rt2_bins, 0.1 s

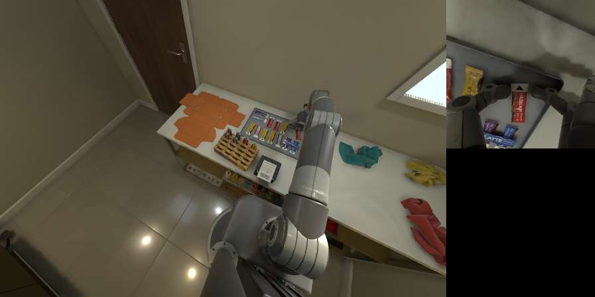R 809 -35 808, 0 -2 -100, 23 -97 2, 35, tips 0 -30 158, 30 125 157, 0 28 160, -30 125 156. Base. Camera 0 184 1658, 45 21 -87, 41 -91 0

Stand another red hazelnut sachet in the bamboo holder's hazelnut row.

0 128 128 128 128 128 128 208 128 132 127 128 128 128 128 124 128 128 128 128 128 128 128
